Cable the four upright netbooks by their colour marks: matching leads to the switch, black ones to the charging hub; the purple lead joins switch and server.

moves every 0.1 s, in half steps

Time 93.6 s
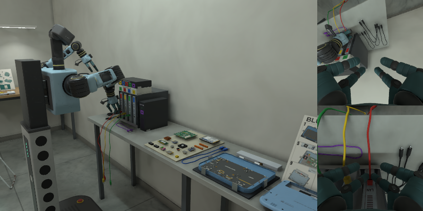C514 R419623691517598514438500578037t519473611i519526611m481508628r481491628e435544615 L378549722550585516469500595037t519526611i519474611m481481631r481518631e289546707

hold
Rm500486492r500516492
Rm500510499r500490499
Rm500509498r500491498
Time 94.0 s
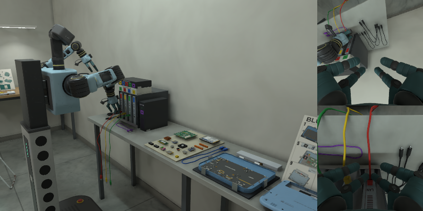C514 R419623691517598514438500578037t519473611i519526611m481510628r481490628e435544615 L378549722550585516469500595037t519526611i519474611m481481631r481518631e289546706

R502496499m500509498r500491498
Rm500509500r500491500
Rm500504503r500496503
Rm500500504r500500504
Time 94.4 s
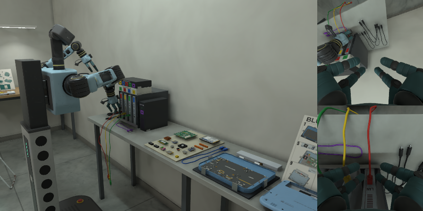C514 R420623691517598514438500578037t519473611i519526611m481520628r481479628e435544615 L378549722550585516469500595037t519526611i519474611m481481631r481518631e289546706

hold
hold
Rm500499501r500502501
hold
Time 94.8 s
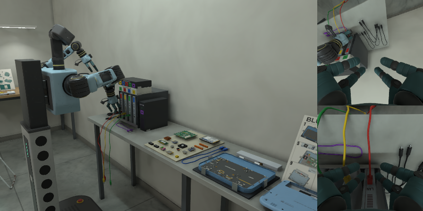C514 R420623691517598514438500578037t519473611i519526611m481519631r481481631e435544615 L378549722550585516469500595037t519526611i519474611m481481631r481518631e289546706

hold
hold
hold
hold
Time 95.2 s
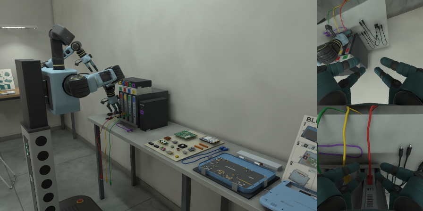C514 R420623691517598514438500578037t519473611i519526611m481518631r481482631e435544615 L378549722550585516469500595037t519526611i519474611m481481631r481518631e289546706

hold
hold
hold
hold
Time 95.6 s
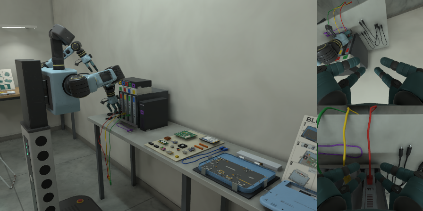C514 R420623691517598514438500578037t519473611i519526611m481518631r481482631e435544615 L378549722550585516469500595037t519526611i519474611m481481631r481518631e289546706

hold
hold
hold
hold
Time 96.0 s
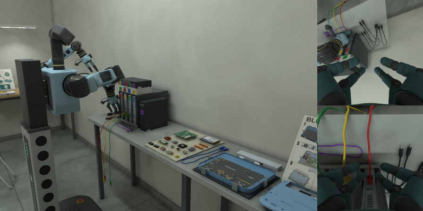C514 R420623691517598514438500578037t519473611i519526611m481518631r481482631e435544615 L378549722550585516469500595037t519526611i519474611m481481631r481518631e289546706

hold
hold
hold
hold
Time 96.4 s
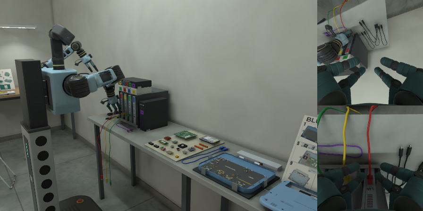C514 R420623691517598514438500578037t519473611i519526611m481518631r481482631e435544615 L378549722550585516469500595037t519526611i519474611m481481631r481518631e289546706

hold
hold
hold
hold
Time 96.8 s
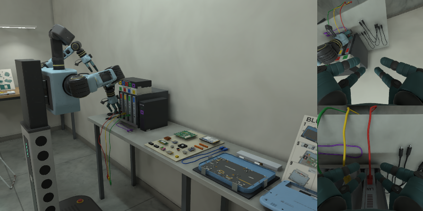C514 R420623691517598514438500578037t519473611i519526611m481518631r481482631e435544615 L378549722550585516469500595037t519526611i519474611m481481631r481518631e289546706

hold
hold
hold
hold
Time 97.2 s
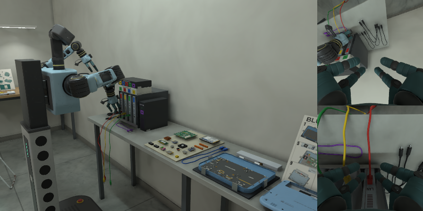C514 R420623691517598514438500578037t519473611i519526611m481518631r481482631e435544615 L378549722550585516469500595037t519526611i519474611m481481631r481518631e289546706

hold
hold
hold
hold
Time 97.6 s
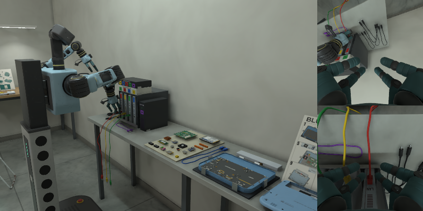C514 R420623691517598514438500578037t519473611i519526611m481518631r481482631e435544615 L378549722550585516469500595037t519526611i519474611m481481631r481518631e289546706

hold
hold
hold
hold
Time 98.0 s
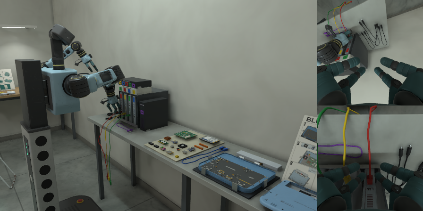C514 R420623691517598514438500578037t519473611i519526611m481518631r481482631e435544615 L378549722550585516469500595037t519526611i519474611m481481631r481518631e289546706

hold
hold
hold
hold
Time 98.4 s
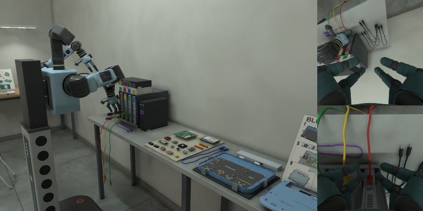C514 R420623691517598514438500578037t519473611i519526611m481518631r481482631e435544615 L378549722550585516469500595037t519526611i519474611m481481631r481518631e289546706

hold
hold
hold
R491474489e500478496
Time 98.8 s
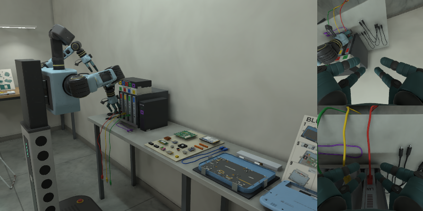C514 R420623691517598514438500578037t519473611i519526611m481518631r481482631e435544615 L378549722550585516469500595037t519526611i519474611m481481631r481518631e289546706

R483448480500504500500
R480424458503522501500
R483416436505542501500
R498428403505560501500e535422446
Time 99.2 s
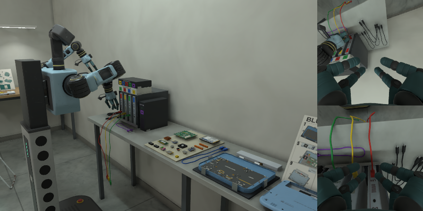C514 R417612686518597514446498584037t519473611i519526611m481518631r481482631e437535611 L378549722550585516469500595037t519526611i519474611m481481631r481518631e289547706

R513446378507570503500e545424431
R530470363502576503500e550436424
R541488361500578504500e549452422
R549506372498578504500e544468429
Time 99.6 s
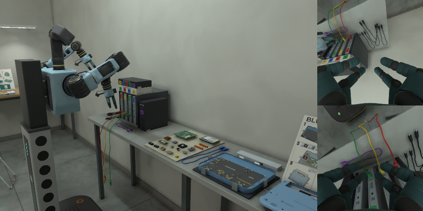C514 R421606665521597509485494599037t519473611i519526611m481518631r481482631e445523599 L378549722550585516469500595037t519526611i519474611m481481631r481518631e289547706

R554518388497578502500e538482440
R565530410495578503500e533498454
R573540431494578501500e528510469
R576552452494576501500e522524487
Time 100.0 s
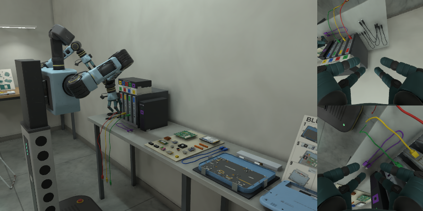C514 R431610649521598498529496596037t519473611i519526611m481518631r481482631e451521590 L378549722550585516469500595037t519526611i519474611m481481631r481518631e289547706

R575564469493576500500
R563574485492572498500
R551580495492566498500
R529580499496546498500
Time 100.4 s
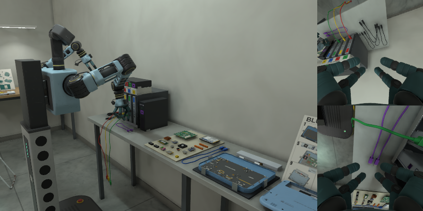C514 R442622645517597485566500575037t519473611i519526611m481518631r481482631e454529591 L378549722550585516469500595037t519526611i519474611m481481631r481518631e289547706

R515572498499526498500
R505548497
R501524497
hold
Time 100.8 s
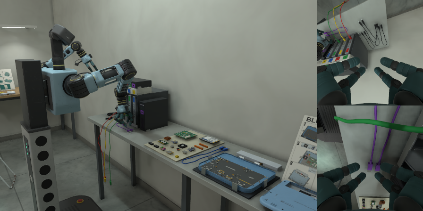C514 R444631645516597482574500567037t519473611i519526611m481518631r481482631e454535594 L378549722550585516469500595037t519526611i519474611m481481631r481518631e289547706

hold
hold
hold
hold
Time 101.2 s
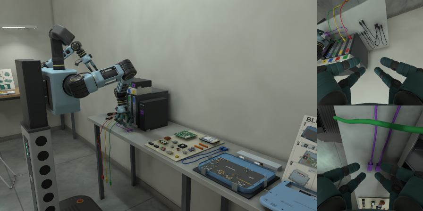C514 R444632645516597482574500567037t519473611i519526611m481518631r481482631e454535595 L378549722550585516469500595037t519526611i519474611m481481631r481518631e289547706

hold
hold
hold
hold
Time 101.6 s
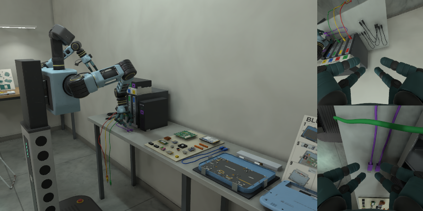C514 R444631645516597482574500567037t519473611i519526611m481518631r481482631e454535594 L378549722550585516469500595037t519526611i519474611m481481631r481518631e289547706

hold
hold
hold
hold
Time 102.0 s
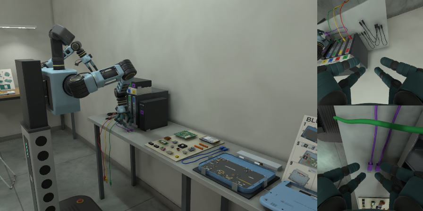C514 R444631645516597482574500567037t519473611i519526611m481518631r481482631e454535594 L378549722550585516469500595037t519526611i519474611m481481631r481518631e289547706

hold
hold
hold
R494514494500498500500
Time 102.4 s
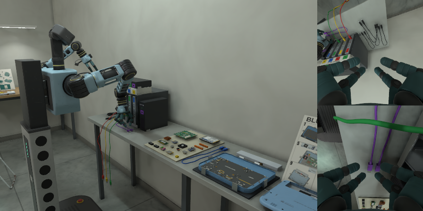C514 R444631645516597482574500567037t519473611i519526611m481518631r481482631e454535594 L378549722550585516469500595037t519526611i519474611m481481631r481518631e289547706

R491528493e505528504
R491536493e507534503
R498534497
R504526500
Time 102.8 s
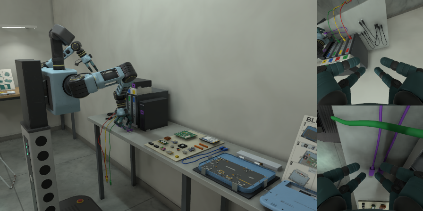C514 R443637645516597482574500568037t519473611i519526611m481518631r481482631e455539595 L378549722550585516469500595037t519526611i519474611m481481631r481518631e289547706

R508518502
R505512501
R502508499
hold
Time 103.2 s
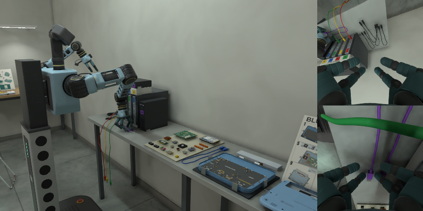C514 R444639645516597482574500568037t519473611i519526611m481518631r481482631e455542596 L378549722550585516469500595037t519526611i519474611m481481631r481518631e289547706

hold
hold
R499500498m500484496r500515497
Rm500480491r500520491
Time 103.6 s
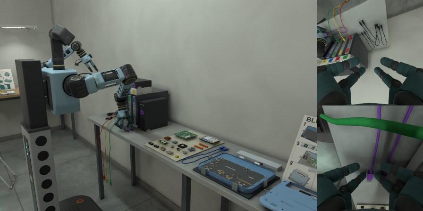C514 R444640645516597482574500568037t519473611i519526611m481515630r481485631e455542596 L378549722550585516469500595037t519526611i519474611m481481631r481518631e289547706

Rm500480491r500520491
Rm500480490r500520490
hold
hold
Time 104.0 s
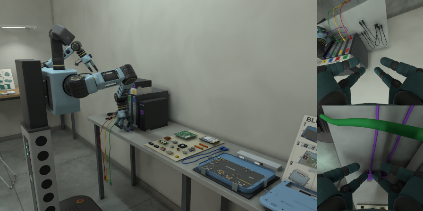C514 R444640645516597482574500568037t519473611i519526611m481512630r481487630e455542596 L378549722550585516469500595037t519526611i519474611m481481631r481518631e289547706

hold
hold
hold
R501476497
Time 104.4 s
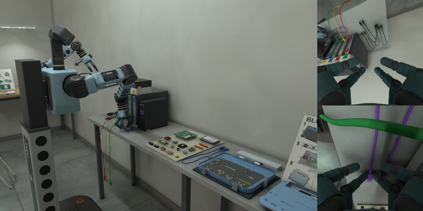C514 R444640645516597482574500568037t519473611i519526611m481512630r481487630e455542596 L378549722550585516469500595037t519526611i519474611m481481631r481518631e289547706

R500450496500498500500
R497422495498488501500
R495402491495474503500e500446477
R494380490490462503500e496436474
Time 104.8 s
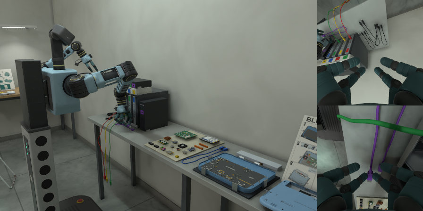C514 R444629645517597482569501572037t519473611i519526611m481512630r481487630e456536593 L378549722550585516469500595037t519526611i519474611m481481631r481518631e289547706

R493362488486454504500e493430469
R492350486485450502500e489430467
R492346484483450499500e485432467
R491342482484452496500e480432467
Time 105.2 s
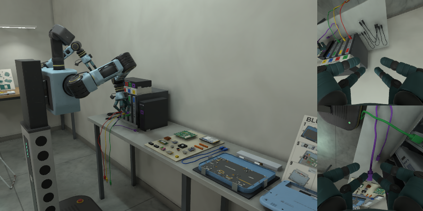C514 R442605643521596481547507588037t519473611i519526611m481512630r481487630e454524587 L378549722550585516469500595037t519526611i519474611m481481631r481518631e289547706

R493342481484452493500e476434468
R494342483486454492500e473436467
R496342481488454491500e472442465
R499342482489458490500e472444465
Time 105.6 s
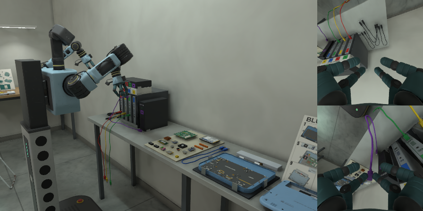C514 R442579641530593481522513597037t519473611i519526611m481512630r481487630e450513580 L378549722550585516469500595037t519526611i519474611m481481631r481518631e289547706

R499342482492458491500e471448464
R501342483495462491500e461442458
R501342483498462492500e453440456
R500340481499464494500e443438455
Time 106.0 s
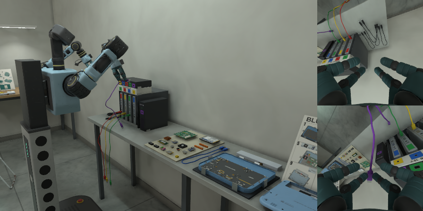C514 R442552638539591486500515599037t519473611i519526611m481512630r481487630e444503573 L378549722550585516469500595037t519526611i519474611m481481631r481518631e289547706

R495344475501466497500e450448455
R472366454502470499500e463460445
R446400430501472502500e479474433
R429460409502472503500e497490420
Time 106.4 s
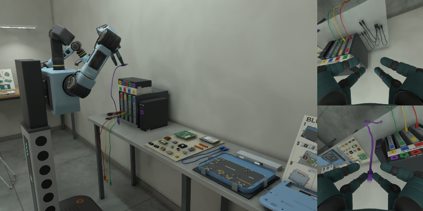C514 R438529632541591495481514597037t519473611i519526611m481512630r481487630e438496564 L378549722550585516469500595037t519526611i519474611m481481631r481518631e289547706

R428520403502474508500e514508415
R452580424502474511500e535528426
R481622449501476513500e550542444
R503646470499476517500e559554462
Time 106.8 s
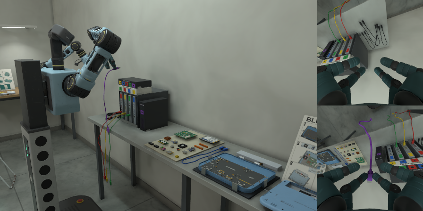C514 R429538620538592503466511593037t519473611i519526611m481512630r481487630e442499551 L378548721550585516469500595037t519526611i519474611m481481631r481518631e289547706

R512654481499476517500e566566474
R513654483499476517500
R513654483500476516500
R515654486500476516500
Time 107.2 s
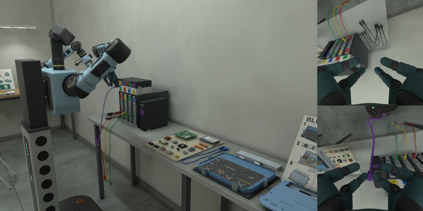C514 R432564618529596507452508588037t519473611i519526611m481512630r481487630e453510547 L378549722550585516469500595037t519526611i519474611m481481631r481518631e289547706

R521652492501478513500e546570491
R537642511502478511500e540566501
R555632530502478508500e535562512
R575616548504476502500e531558521
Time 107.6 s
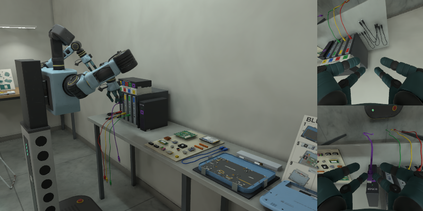C514 R437589619521597510441504581037t519473611i519526611m481512630r481487630e460521547 L378549722550585516469500595037t519526611i519474611m481481631r481518631e289547706

R587600560504478500500e526550528
R585580561505482497500e522540529
R577562554505488497500e516532530
R567544546505492497500e510524529
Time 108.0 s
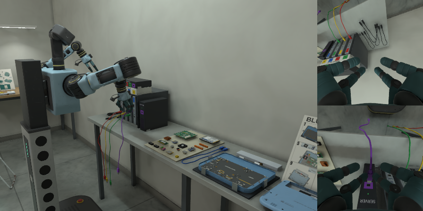C514 R451605629518597514432502574037t519473611i519526611m481512630r481487630e464529552 L378549722550585516469500595037t519526611i519474611m481481631r481518631e289547706

R557532541
R540518527
hold
hold
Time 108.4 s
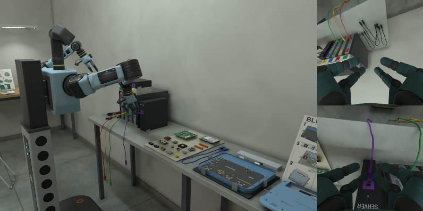C514 R458609635519597515431502572037t519473611i519526611m481512630r481487630e465532555 L378549722550585516469500595037t519526611i519474611m481481631r481518631e289547706

hold
hold
hold
hold
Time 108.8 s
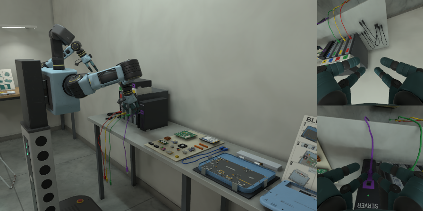C514 R458609635519597516431502572037t519473611i519526611m481512630r481487630e465532555 L378549722550585516469500595037t519526611i519474611m481481631r481518631e289547706

hold
R507498503496502500500
R512498509494502501500
R516498511495502503500
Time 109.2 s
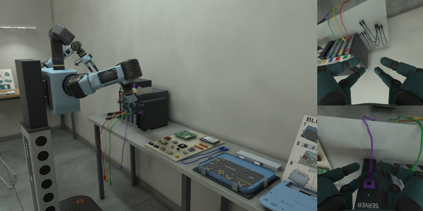C514 R459609635519597514432503573037t519473611i519526611m481512630r481487630e465531557 L378549722550585516469500595037t519526611i519474611m481481631r481518631e289547706

R516498511
R515498510
R515498510
R515498510
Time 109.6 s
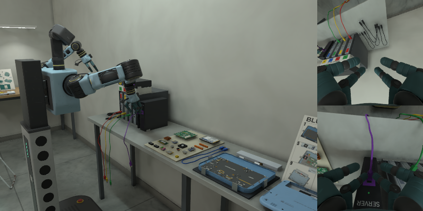C514 R462609638518598513432503573037t519473611i519526611m481512630r481487630e465532559 L378549722550585516469500595037t519526611i519474611m481481631r481518631e289547706

R515498510
hold
hold
hold
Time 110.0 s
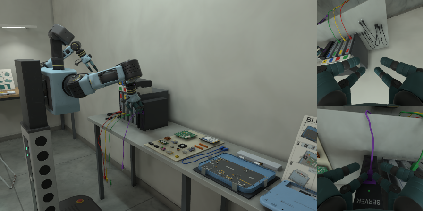C514 R463608638518598513432503573037t519473611i519526611m481512630r481487630e465532559 L378548721550585516469500595037t519526611i519474611m481481631r481518631e289547706

hold
hold
hold
Rm500496498r500504498
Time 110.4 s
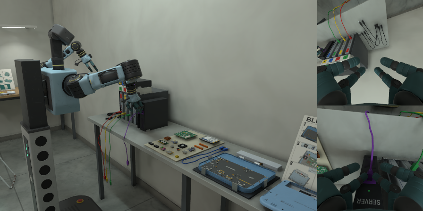C514 R463608639518598513432503573037t519473611i519526611m481512630r481488630e465532560 L378549722550585516469500595037t519526611i519474611m481481631r481518631e289546706

Rm500508500r500491500
Rm500511499r500489499
Rm500511499r500489499
Rm500503500r500498500
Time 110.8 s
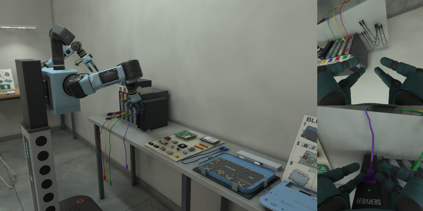C514 R464609639518598513432503573037t519473611i519526611m481521629r481478629e465532560 L378549722550585516469500595037t519526611i519474611m481481631r481518631e289547706

R498498497m500497501r500504501
Rm500495502r500506502
Rm500496502
Rm500497501
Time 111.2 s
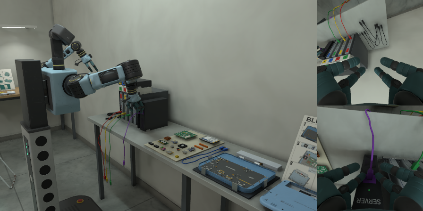C514 R464609639518598513432503573037t519473611i519526611m481519631r481482631e465532560 L378549722550585516469500595037t519526611i519474611m481481631r481518631e289547706

hold
hold
R490500492501506502500
R485502486503510501500
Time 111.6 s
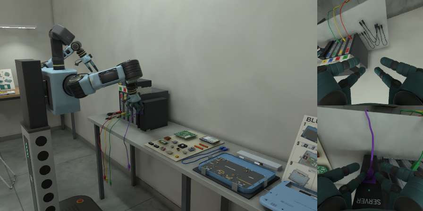C514 R464609639518598513432503574037t519473611i519526611m481517631r481483631e465532560 L378549722550585516469500595037t519526611i519474611m481481631r481518631e289547706

R478504483504514502500
R477504481504514502500
hold
hold
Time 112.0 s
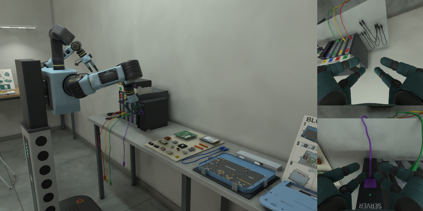C514 R460609636518597513438501579037t519473611i519526611m481517631r481483631e465532558 L378549722550585516469500595037t519526611i519474611m481481631r481518631e289547706

R497500495
hold
hold
hold
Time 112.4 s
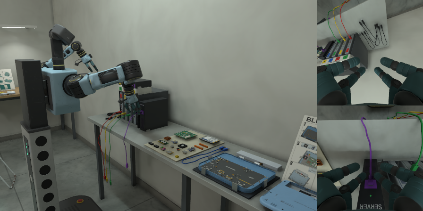C514 R460609636518598513439501579037t519473611i519526611m481517631r481483631e465533557 L378549722550585516469500595037t519526611i519474611m481481631r481518631e289547706

Rm500485496r500516496
Rm500480491r500520491
Rm500480490r500520490
Rm500481489r500519489
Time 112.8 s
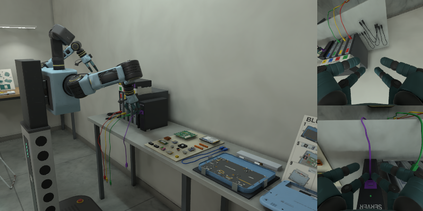C514 R460610636518598513438501579037t519473611i519526611m481509629r481491629e465533557 L378549722550585516469500595037t519526611i519474611m481481631r481518631e289547706

hold
hold
hold
hold
